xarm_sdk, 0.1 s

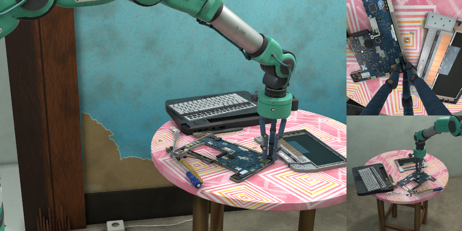R 940 299 26, 0 0 -100, 43 90 0, 21. Camera 347 -1217 821, 17 91 -39, 98 -18 1
arm.set_servo_cartesian([939.5, 298.7, 25.5, 179.8, -0.1, 154.5])
arm.set_gripper_position(138)

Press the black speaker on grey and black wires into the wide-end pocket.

arm.set_servo_cartesian([932.0, 308.9, 30.1, 178.0, -2.7, 155.0])
